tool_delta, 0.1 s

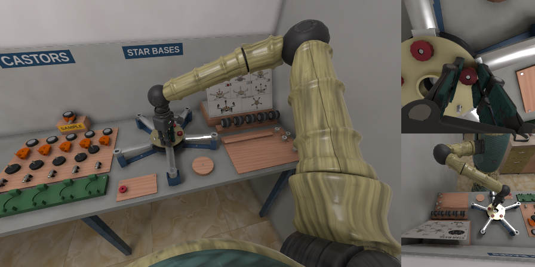R -155 533 552, 0 100 0, -42 0 -91, 26. Base. Head -24 42. Camera 624, 0 66 75, 100 0 0

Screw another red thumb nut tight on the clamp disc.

R500501499500500503510 B500500500 E501500
